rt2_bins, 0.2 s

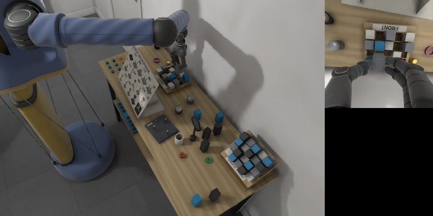R 837 -172 162, 1 1 -100, -11 99 1, 30, tips 0 -27 176, 15 25 178, -15 26 178. Base. Camera 245 -1257 1296, 24 56 -79, 92 -40 0

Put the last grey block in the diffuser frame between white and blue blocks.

0 128 129 118 128 128 125 230 128 128 128 128 128 128 128 128 128 128 128 128
